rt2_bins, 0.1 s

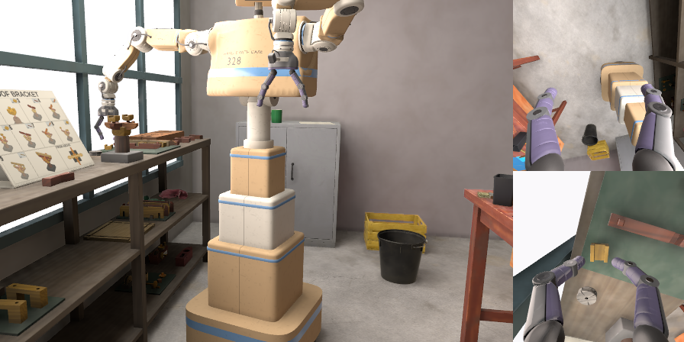R 105 -741 888, 2 -4 -100, -56 83 -4, 41, tips 0 -29 146, 0 28 147. L 410 273 1066, 0 0 -100, 0 -100 0, 126, tips 0 75 146, 0 -74 147. Base. Camera 1616 779 1078, -89 -43 -17, -44 90 1

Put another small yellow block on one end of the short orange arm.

0 129 127 123 130 129 128 174 128 128 128 128 128 128 128 128 128 128 128 128 0 128 128 128 128 128 128 128 128 128
